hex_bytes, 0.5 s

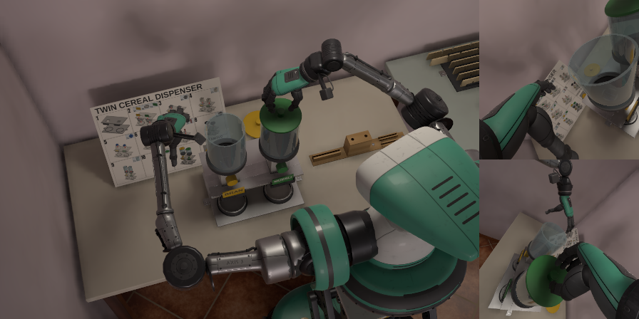R 88 1258 896, -6 100 -2, -100 -6 -1, 33, tips 15 23 124, 21 71 125, 4 71 125, -13 72 122, -27 74 109. L -195 1340 842, -1 100 0, -16 0 -99, 96, tips 15 26 115, 21 -120 115, 4 -120 116, -12 -121 113, -28 -116 93. Base. Camera 2464, -2 86 50, 100 2 0

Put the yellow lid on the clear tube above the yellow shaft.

5476C47538207CEA65A5D800800800800800800800800800800800800800800800800800800800800800000800800800800800800800800800800800800800800800800800800
